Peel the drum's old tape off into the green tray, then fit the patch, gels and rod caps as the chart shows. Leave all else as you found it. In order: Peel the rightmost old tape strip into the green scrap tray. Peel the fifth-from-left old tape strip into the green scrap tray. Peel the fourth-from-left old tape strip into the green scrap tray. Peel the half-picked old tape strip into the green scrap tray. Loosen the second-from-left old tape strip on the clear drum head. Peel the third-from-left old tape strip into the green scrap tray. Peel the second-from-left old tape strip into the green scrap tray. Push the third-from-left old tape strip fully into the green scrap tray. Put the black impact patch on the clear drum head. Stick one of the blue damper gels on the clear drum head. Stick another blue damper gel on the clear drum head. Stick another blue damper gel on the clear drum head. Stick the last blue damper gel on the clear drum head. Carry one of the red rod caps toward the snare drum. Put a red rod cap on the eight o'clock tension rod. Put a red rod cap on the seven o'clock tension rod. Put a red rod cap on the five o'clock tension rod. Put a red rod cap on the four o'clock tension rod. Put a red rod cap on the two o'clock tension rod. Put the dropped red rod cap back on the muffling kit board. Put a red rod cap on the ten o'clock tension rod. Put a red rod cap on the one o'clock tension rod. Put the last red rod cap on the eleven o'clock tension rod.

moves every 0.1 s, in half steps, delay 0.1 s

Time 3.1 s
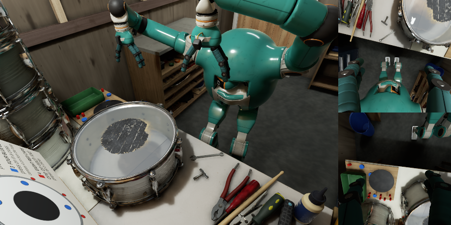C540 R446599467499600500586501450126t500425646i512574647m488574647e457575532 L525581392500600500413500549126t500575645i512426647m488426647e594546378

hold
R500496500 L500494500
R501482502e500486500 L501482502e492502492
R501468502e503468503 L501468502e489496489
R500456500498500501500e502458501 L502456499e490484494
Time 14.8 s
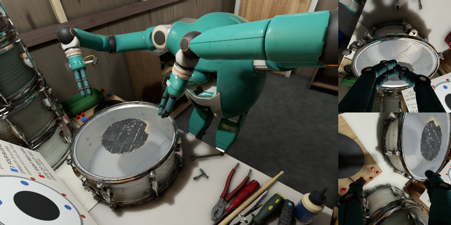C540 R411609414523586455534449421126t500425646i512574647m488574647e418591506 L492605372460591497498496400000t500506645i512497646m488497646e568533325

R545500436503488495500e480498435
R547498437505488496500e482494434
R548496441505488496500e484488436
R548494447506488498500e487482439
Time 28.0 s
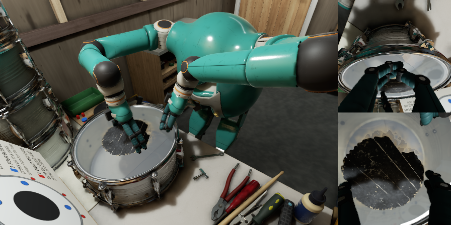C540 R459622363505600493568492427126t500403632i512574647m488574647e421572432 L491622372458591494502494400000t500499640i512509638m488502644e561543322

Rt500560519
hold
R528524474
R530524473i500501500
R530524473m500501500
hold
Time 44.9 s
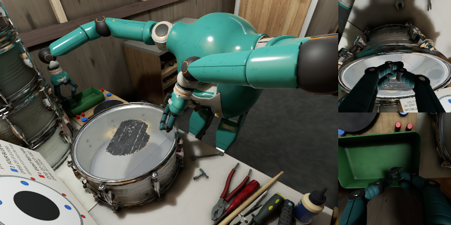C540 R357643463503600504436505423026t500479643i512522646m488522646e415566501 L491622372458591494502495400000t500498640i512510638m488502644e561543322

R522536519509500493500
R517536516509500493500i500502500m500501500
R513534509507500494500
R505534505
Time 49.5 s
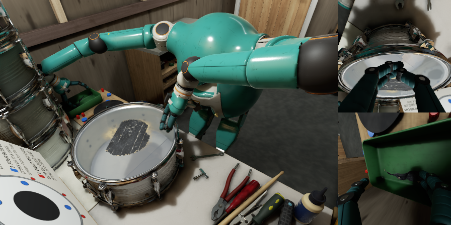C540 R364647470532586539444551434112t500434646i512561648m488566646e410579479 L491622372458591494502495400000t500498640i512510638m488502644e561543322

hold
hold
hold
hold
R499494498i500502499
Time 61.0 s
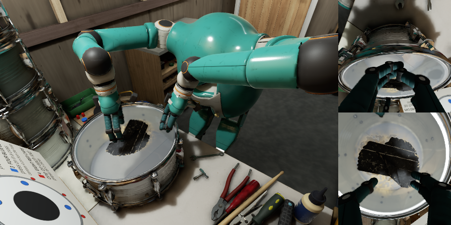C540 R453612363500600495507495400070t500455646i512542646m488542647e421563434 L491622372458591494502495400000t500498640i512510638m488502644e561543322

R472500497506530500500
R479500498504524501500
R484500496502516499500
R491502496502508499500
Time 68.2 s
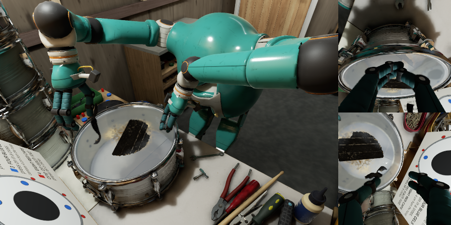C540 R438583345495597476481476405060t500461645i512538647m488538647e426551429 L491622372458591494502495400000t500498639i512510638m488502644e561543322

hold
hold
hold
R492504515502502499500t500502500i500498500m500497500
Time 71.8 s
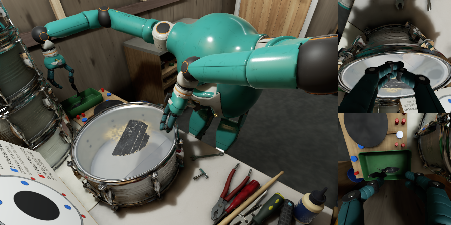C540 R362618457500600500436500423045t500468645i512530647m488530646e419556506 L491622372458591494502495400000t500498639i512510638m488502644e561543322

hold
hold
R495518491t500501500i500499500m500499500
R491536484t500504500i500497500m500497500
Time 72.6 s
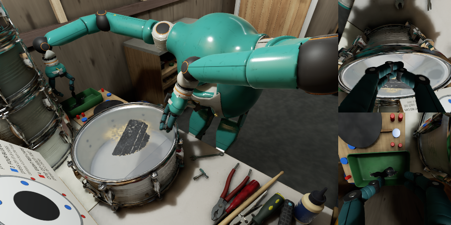C540 R360629453500600500436500423040t500471645i512528646m488528646e416560501 L491622372458591494502495400000t500498639i512510638m488502644e561543322

R505550505503500497500t500498501
R514542515505500496500
R518538522507500494500
R520538526509500493500
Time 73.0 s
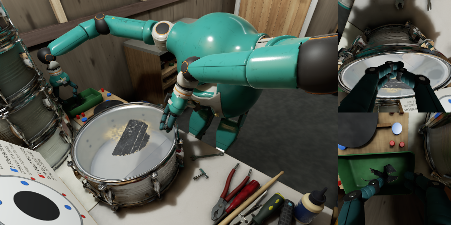C540 R361640454502600502436503423042t500470645i512529646m488529646e415563500 L491622372458591494502495400000t500498639i512510638m488502644e561543322

R521538525509500493500
R523538525509500493500
R518536520507500494500
R512536513505500495500
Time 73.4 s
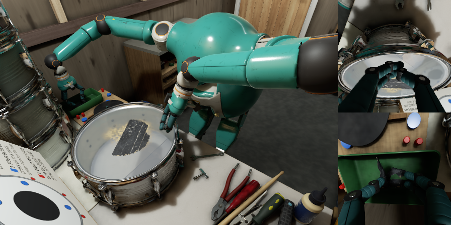C540 R366648460506599508436510424042t500470646i512529646m488529646e416564502 L491622372458591494502495400000t500498639i512510638m488502644e561543322

R505536505503500497500
R500532500
R499520498
hold
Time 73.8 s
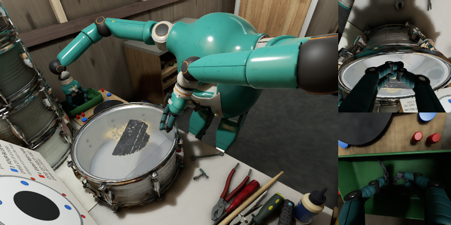C540 R368655462508599510436513424041t500470646i512527645m488529646e415567501 L491622372458591494502495400000t500498639i512510638m488502644e561543322

Ri500503502m500501501
Ri500504502
R500512500504500499500t500499500
R502512499507500504500i500505502
R504512499513500509500t500495500i500509502m500506501
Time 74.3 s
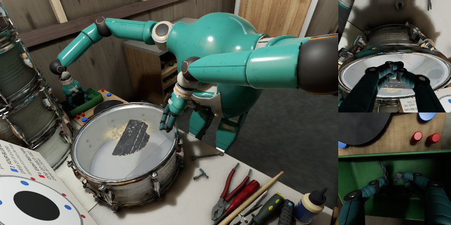C540 R368655462507599510436512424040t500470646i512527646m488528646e415566501 L491622372458591494502495400000t500498639i512510638m488502644e561543322

Rt500485500i500520502m500516501
R500512500506500500500t500474499i500532501m500527500
Rt500465497i500544498m500538498
R498514499502500499500t500460494i500551494m500542495
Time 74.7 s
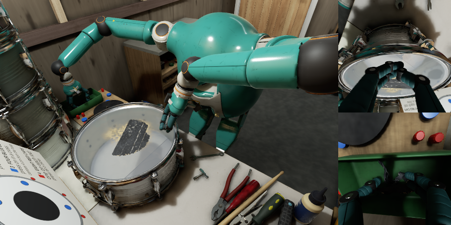C540 R368654462502599515436513425060t500457646i512532646m488537647e416566502 L491622372458590494502495400000t500498640i512510638m488502644e561543322

R499516496t500467492i500554489m500541491
R499516496t500492500i500545487m500514497
R499514498t500498501m500495503
Rm500487505
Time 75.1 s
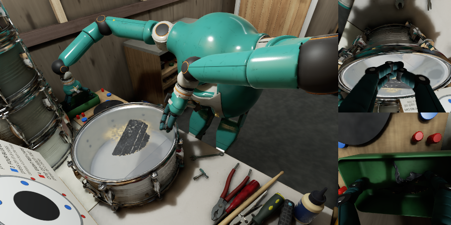C540 R369655462502599514436512424126t500422642i512583641m488583641e416566502 L491622372458591494502495400000t500498639i512510638m488502644e561543322

R500504500t500506502i500485507m500485505
R500508500i500477511m500485505
R501510502507500494500t500503501i500477510m500484505
R501508504512502491500i500486506m500484506
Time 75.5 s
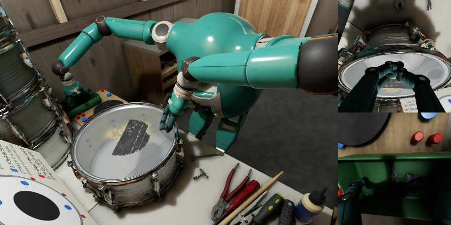C540 R368655461501599514435511424126t500428645i512583641m488577643e416566502 L491622372458591494502495400000t500498639i512510638m488502644e561543322

R504510507513502488500i500485505m500484505
R507512509515500488500i500485506m500485505
R507514509517500487500i500484505m500486504
R507514509517502485500i500484505
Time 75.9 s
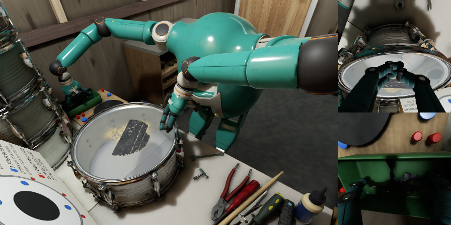C540 R368653462504598517435516425126t500429646i512576644m488570646e415567500 L491622372458591494502495400000t500498640i512510638m488502644e561543322

R509514510519502485500i500484505
R509514510519500485500i500484505
R508514508519500485500i500483505m500494502
R507512509520500484500i500483505m500498501
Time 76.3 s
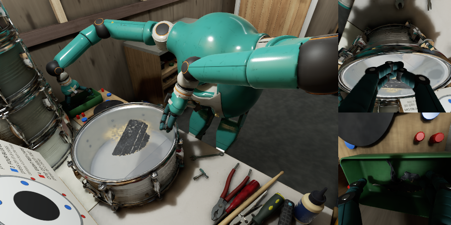C540 R369652462509597523435523427121t500430646i512573645m488562649e414568497 L491622372458591494502495400000t500498640i512510638m488502644e561543322

R507512509520500484500i500482505m500501500
R507512509520500484500m500504499
R508512508520500484500i500483505m500507498
R508512508519500485500m500507498
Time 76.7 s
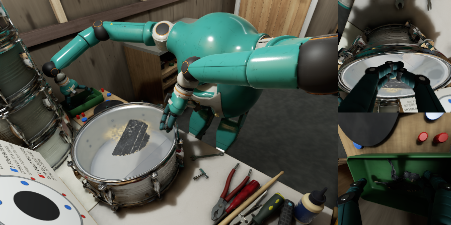C540 R370650463515595529437532429119t500430646i512569646m488561649e413569494 L491622372458591494502495400000t500498639i512510638m488502644e561543322

R507512509519500485500i500487504m500505498
R507510509519500486500i500490503m500503499
R506508507519500486500i500493502
R504508507519500486500i500497502
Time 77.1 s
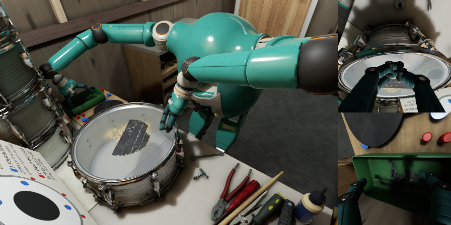C540 R371648464521591535439540432118t500430646i512561649m488568647e412571490 L491622372458591494502495400000t500498639i512510638m488502644e561543322

R504508505517500487500i500500501
R505508505515500488500i500504499
R506508507512500491500i500505499
R507508509i500507498m500496501
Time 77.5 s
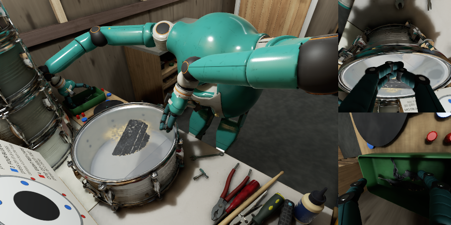C540 R371647464526587542441549436120t500430646i512560650m488573645e411573485 L491622372458591494502495400000t500498639i512510638m488502644e561543322

R507508509i500508498m500494502
R506506507507500494500i500508497m500495502
R506506507i500508497m500499500
R504506505i500507497m500501500
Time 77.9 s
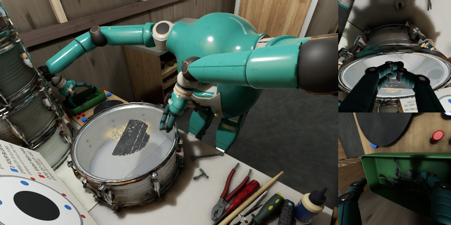C540 R372647466527586543441550436120t500429645i512565648m488568647e411573486 L491622372458591494502495400000t500498639i512510638m488502644e561543322

R503508503
Ri500505499
R500508500
hold
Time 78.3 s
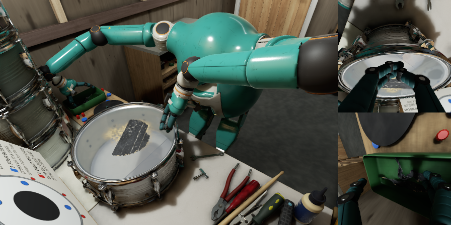C540 R373646466528586543442551437123t500429645i512569646m488569647e411573487 L491622372458591494502495400000t500498639i512510638m488502644e561543322

hold
R497510497502500499500
R494512493499500502500
R491512490495500505500
R489512489495498505500
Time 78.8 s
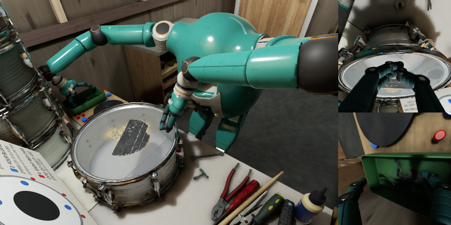C540 R372647466526587541441548436121t500429645i512565648m488569647e411572487 L491622372458591494502495400000t500498639i512510638m488502644e561543322

R491504490495498504500i500509497
R491496490497500503500i500510497
R494478493499500502500
R497464497i500499500
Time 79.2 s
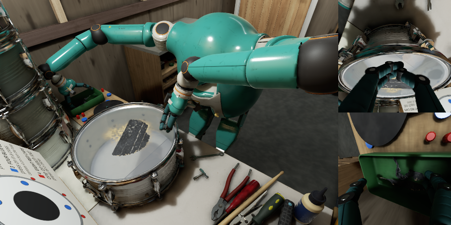C540 R371646464523590538440544433125t500429645i512573645m488569647e412572488 L491622372458591494502495400000t500498639i512510638m488502644e561543322

R499464498i500496501
R499470498i500495501
R498484499i500497501
hold
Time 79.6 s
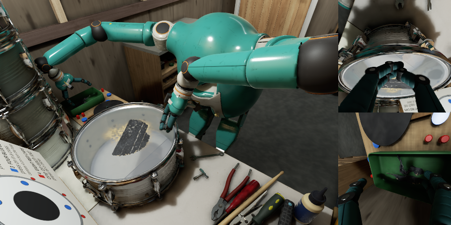C540 R371639464522590538439543433123t500429645i512570646m488569647e412568490 L491622372458591494502495400000t500498639i512510638m488502644e561543322

hold
R499492496494496502500
R499480498487490506500
R502466499479484508500
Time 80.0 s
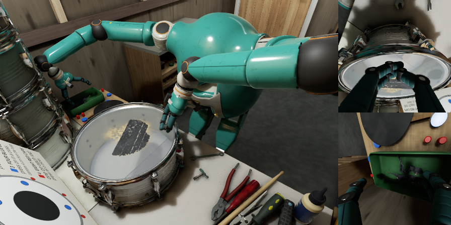C540 R371637464520591536441540430123t500429645i512569646m488569647e412567491 L491622372458591494502495400000t500498639i512510638m488502644e561543322

R505456495471476508500t500496500i500504500m500504500
R517440479467468509500i500505500m500505500
R535426461468462511500
R551422444472458510500t500499500
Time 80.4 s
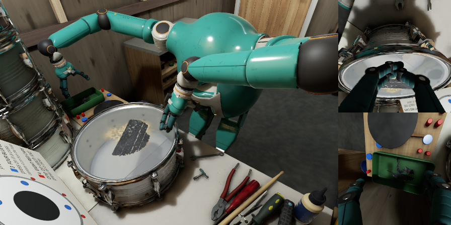C540 R374626461508598518455519413126t500426645i512574646m488574647e418559504 L491622372458591494502495400000t500498639i512510638m488502644e561543322

R564428431475458507500
R571444425480454503500
R576458423482450501500
R583470423485446500500
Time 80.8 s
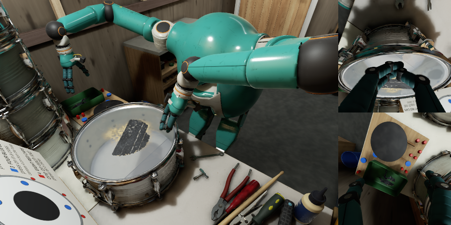C540 R388611445499600501487501401126t500425645i512574646m488574647e423552511 L491622372458591494502495400000t500498639i512510638m488502644e561543322

R588480422489442499500
R592488419491440496500
R592492419490442494500e479506460
R594492418490442494500e476508449
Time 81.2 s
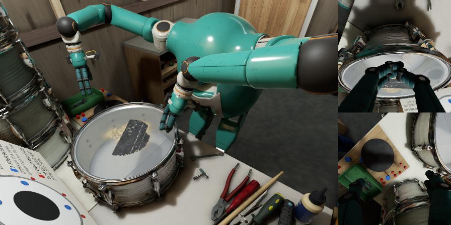C540 R408606428502600492531492405126t500425645i512574646m488574647e421552508 L491622372458591494502495400000t500498639i512510638m488502644e561543322

R594492418490440494500e472514437
R594498418492444492500e472518427
R593500416493452491500e474516412
R593506414496472495500e478514398
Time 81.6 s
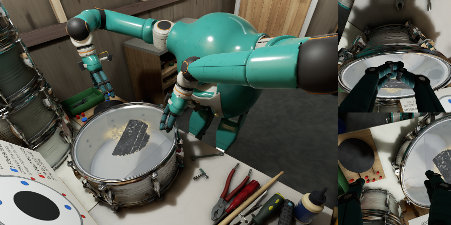C540 R430605411510599488567484427126t500425645i512574646m488574647e415555494 L491622372458591494502495400000t500498639i512510638m488502643e561543322

R592510412
R592514412
R589516415
R580514422
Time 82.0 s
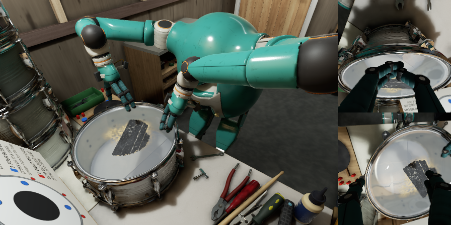C540 R450607392512599488572483433126t500425645i512574646m488574647e411558470 L491622372458591494502495400000t500498639i512510638m488502643e561543322

R569512433e518504408
R551512451e517498435
R532508466
R514504482
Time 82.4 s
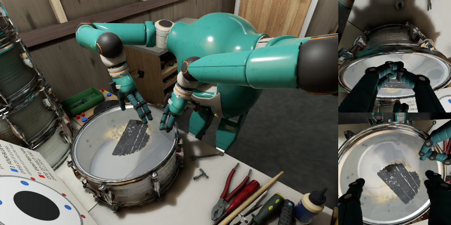C540 R465609379512599488572483433126t500425645i512574646m488574647e415560448 L491622372458591494502495400000t500498639i512510638m488502643e561543322

hold
hold
hold
hold
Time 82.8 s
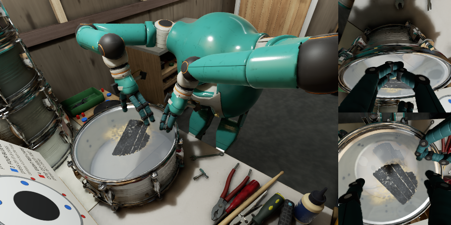C540 R466609378512599488572483433126t500425645i512574646m488574647e415560447 L491622372458591494502495400000t500498639i512510638m488502643e561543322

R502516491
R505532486
R505536488
R502532493
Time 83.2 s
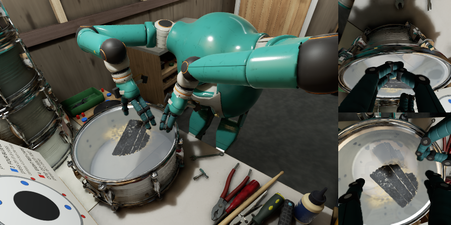C540 R467614377512598488572483433126t500425645i512574646m488574647e416563445 L491622372458591494502495400000t500498639i512510638m488502643e561543322

R499530496
R499526496
R499516496
hold
